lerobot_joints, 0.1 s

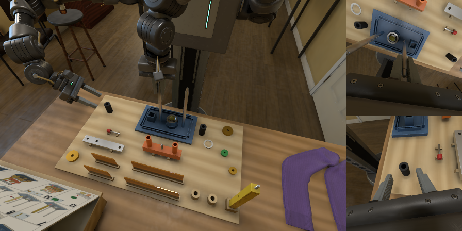R joints 88 65 -108 103 -50 39 -151, 429 -304 885, -19 72 -67, 97 26 1, 53. L joints 134 -10 -125 109 -37 29 -144, 417 -24 1008, 0 0 -100, 12 -99 0, 11. Torso joints 703. Base. Camera 829 128 1442, -59 -14 -80, -26 96 2
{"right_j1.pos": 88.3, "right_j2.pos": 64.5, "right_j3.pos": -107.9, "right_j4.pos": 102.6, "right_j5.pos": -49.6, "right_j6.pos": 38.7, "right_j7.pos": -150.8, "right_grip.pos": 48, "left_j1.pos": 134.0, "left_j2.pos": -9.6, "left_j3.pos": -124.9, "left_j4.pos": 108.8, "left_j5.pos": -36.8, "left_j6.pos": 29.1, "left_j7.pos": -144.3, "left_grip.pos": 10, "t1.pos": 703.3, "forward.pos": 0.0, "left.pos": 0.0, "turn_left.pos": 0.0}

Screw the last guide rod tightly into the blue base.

{"right_j1.pos": 88.3, "right_j2.pos": 64.4, "right_j3.pos": -107.9, "right_j4.pos": 102.5, "right_j5.pos": -49.6, "right_j6.pos": 38.7, "right_j7.pos": -150.8, "right_grip.pos": 48, "left_j1.pos": 133.8, "left_j2.pos": -9.6, "left_j3.pos": -125.0, "left_j4.pos": 108.8, "left_j5.pos": -36.7, "left_j6.pos": 29.0, "left_j7.pos": -144.4, "left_grip.pos": 24, "t1.pos": 703.3, "forward.pos": 0.0, "left.pos": 0.0, "turn_left.pos": 0.0}
